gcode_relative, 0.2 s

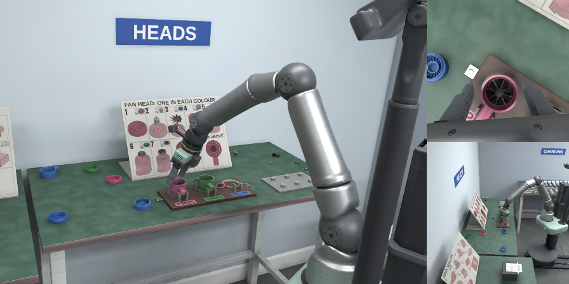R 626 -38 73, 38 8 -92, 20 -98 0, 69. Base. Camera -229 933 644, 56 -76 -32, -79 -61 6

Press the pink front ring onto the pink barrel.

G91 G1 X37.3 Y15.5 Z9.8 A-0.1 B0.9 C-5.7 S68.6
